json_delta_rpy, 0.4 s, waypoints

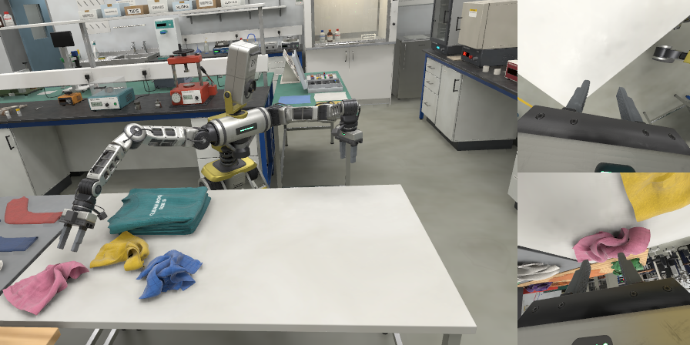R 297 -860 875, 40 -61 -68, 83 55 0, 50. L 574 178 953, 0 -1 -100, -99 10 0, 50. Base. Camera 1534 -889 1571, -76 50 -42, 58 81 -8

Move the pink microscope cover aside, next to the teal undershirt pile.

{"right": {"position": {"x": 13.8, "y": -14.2, "z": -14.9}, "grip": 0.74}, "left": {"position": {"x": 0.0, "y": 0.2, "z": -0.4}, "rotation": {"roll": 0.2, "pitch": 0.0, "yaw": -0.3}}}
